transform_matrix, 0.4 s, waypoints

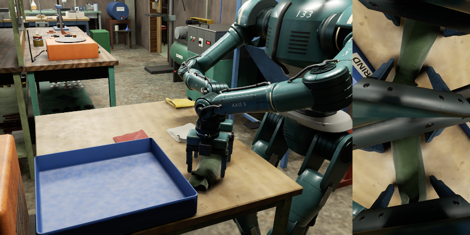R 369 2 26, 5 6 -100, 76 -65 0, 94. L 435 70 26, -5 -6 -100, -75 67 0, 87. Base. Camera 891 757 518, -43 -83 -37, -89 45 2
right matrix: 0.644 0.763 0.047 0.369 0.761 -0.646 0.057 0.002 0.074 -0.001 -0.997 0.026; gripper: 0.094
left matrix: -0.664 -0.746 -0.055 0.435 -0.744 0.666 -0.061 0.070 0.082 0.000 -0.997 0.026; gripper: 0.087
base: 0.000 0.000 0.000

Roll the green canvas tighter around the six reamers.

right matrix: 0.645 0.762 0.055 0.369 0.759 -0.647 0.064 0.002 0.085 0.000 -0.996 0.017
left matrix: -0.662 -0.748 -0.054 0.435 -0.745 0.664 -0.063 0.070 0.083 -0.001 -0.997 0.017
base: 0.000 -0.001 0.001
